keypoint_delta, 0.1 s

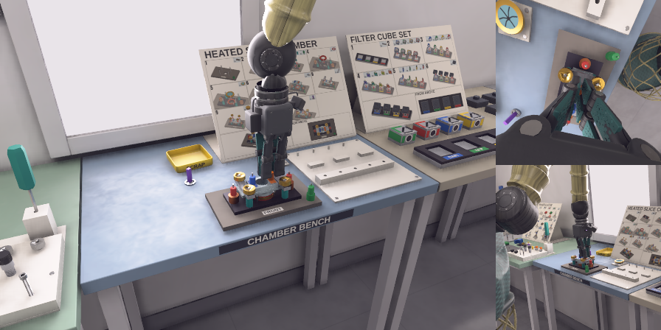R 40 366 652, 0 100 0, 37 0 -93, 6. Base. Camera 440, -1 48 88, 100 2 0

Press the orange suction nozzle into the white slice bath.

R500498499503499495499499506 B500500500
